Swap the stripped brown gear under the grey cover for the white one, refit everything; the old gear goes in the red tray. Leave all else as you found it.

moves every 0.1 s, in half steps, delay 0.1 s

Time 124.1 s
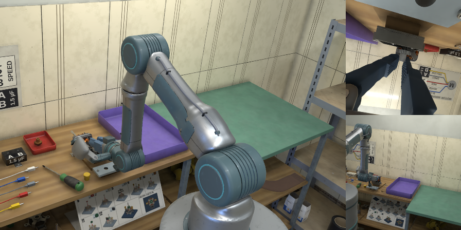C529 R457711564441529575420493440012e501597508

R501508496
R501510496
R501510496
R501508496
R501504496
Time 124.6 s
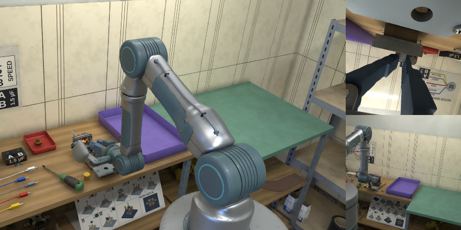C529 R457714564441529575420494440012e500601509

hold
hold
R500496497500500500500
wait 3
R500498497500500500516
hold
hold
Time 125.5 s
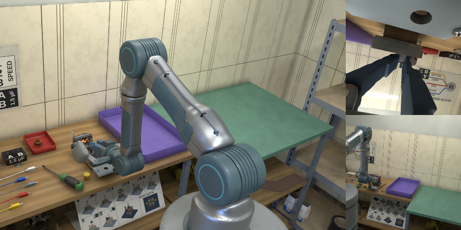C529 R457714564441529575420494440012e500601509

R501496499
hold
hold
hold
hold
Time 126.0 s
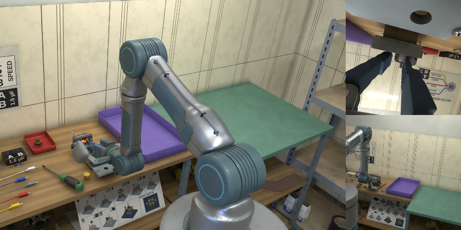C529 R457714564441529575420494440028e500601509

hold
R501496496
R503494491
R505484486499500501500
R509472481494502500500
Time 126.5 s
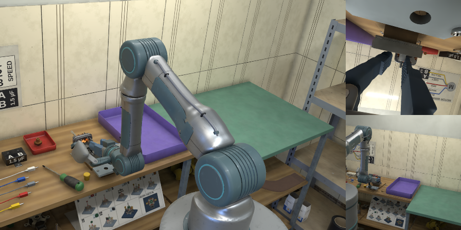C529 R457714563441529575420494440028e500601509

R516466480479506502500
R522468483462514505538
R527476488442524508500
R530486493427534510500
R531494495419544508500
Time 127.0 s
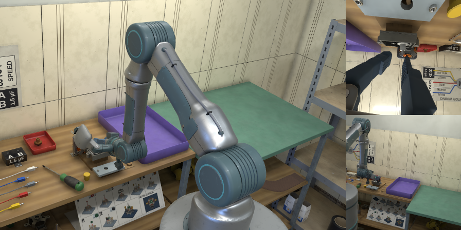C529 R462708560447546571416476452036e505585502

R532502495419550506500
R528508493428550502500
R525516492438546499500
R524522491443548496500
R527528492440558489500
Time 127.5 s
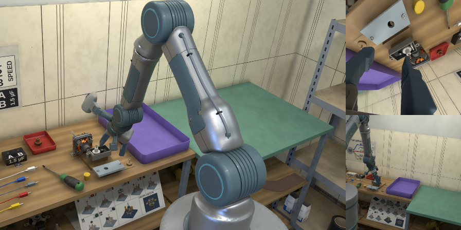C529 R469709559467583546410458513066e514570496

R530534491439564484500
R530534492444564482500
R527528490454558481500
R519518492468544483500
R512510491480528487500
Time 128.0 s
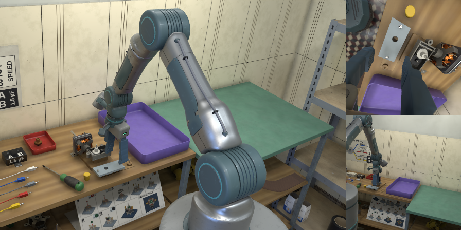C529 R475717558494599509431489572066e512578502

hold
hold
hold
R500496497500500500500
hold
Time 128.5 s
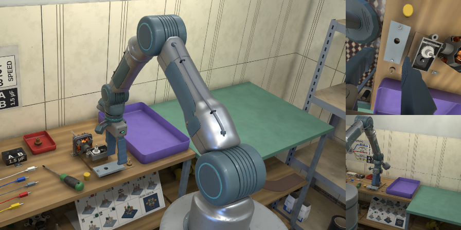C529 R477719557500600500440500580066e511582505

R501498498
hold
hold
hold
R501498498
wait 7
R501512496
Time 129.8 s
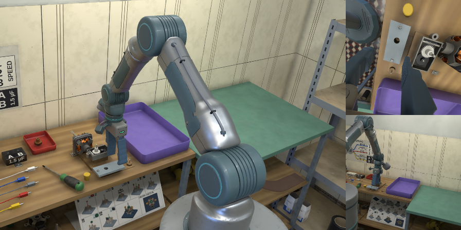C529 R477719557500600500440500580066e511582505

R501526496
R502540497
R502544497
R504538495
R503526492
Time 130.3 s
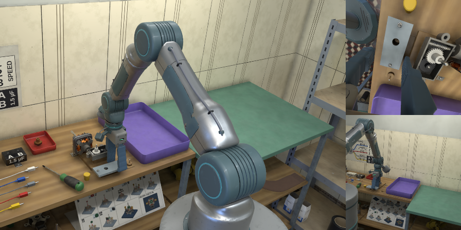C529 R477728557500600500440500580066e509587508

R503512492
R504504491
R505500494500500500460
R502496497500500500460
R501496498500502500460
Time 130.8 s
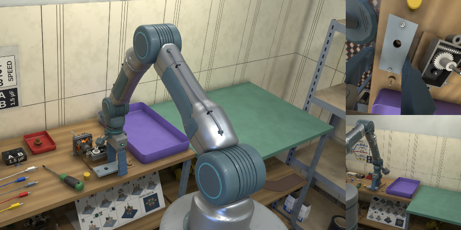C529 R478731556500600500440500580066e509590509

hold
R500498497500500500460
R500498497500500500490
R500498497500500500490
R502498497500500500490
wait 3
